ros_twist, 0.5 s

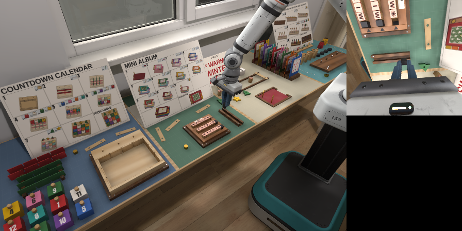R 295 -442 802, 0 0 -100, -18 -98 0, 14. Base. Camera 1018 -24 1416, -51 -56 -65, -72 69 -3

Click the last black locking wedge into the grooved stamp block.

twist: {linear: {x: 0.161, y: -0.007, z: 0.040}, angular: {x: 0.00, y: 0.00, z: 0.00}}
gripper: {position: 0.006}
cmd_vel: {linear: {x: 0.000, y: 0.000}, angular: {z: 0.000}}
